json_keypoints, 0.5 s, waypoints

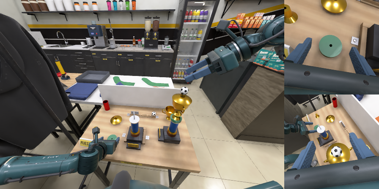R 416 -246 417, 42 64 -64, 84 -54 0, 74. L 437 115 42, 74 -15 -66, -19 -98 0, 83. Base. Camera 116 -15 559, 81 -14 -57, -17 -99 0
{"right": {"points": [366.2, -323.5, 494.3, 376.9, -220.8, 417.3, 455.6, -271.9, 417.3]}, "left": {"points": [348.4, 132.0, 120.7, 427.1, 64.3, 41.7, 446.9, 164.9, 41.7]}, "base": [0.0, 0.0, 0.000]}

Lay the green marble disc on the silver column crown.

{"right": {"points": [366.3, -323.4, 494.2, 377.2, -220.6, 417.2, 455.8, -271.9, 417.1]}, "left": {"points": [360.2, 130.5, 102.8, 438.8, 62.5, 23.8, 458.8, 163.1, 23.7]}, "base": [-0.1, 0.3, 0.000]}
